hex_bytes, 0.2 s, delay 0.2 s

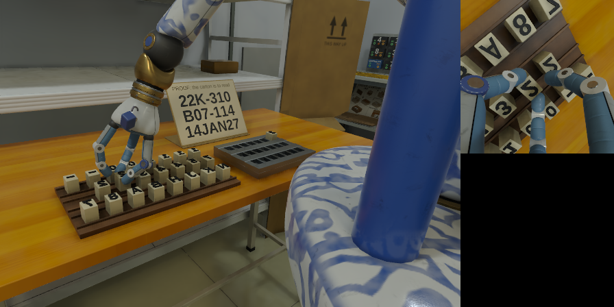R -207 260 531, -33 91 -23, -86 -20 46, 27, tips 0 -23 146, 16 10 145, -19 12 146. Base. Camera 315, 2 37 93, 100 -5 0

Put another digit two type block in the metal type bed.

65A77E6B5800800800D5680080080080280C807800800800800800800
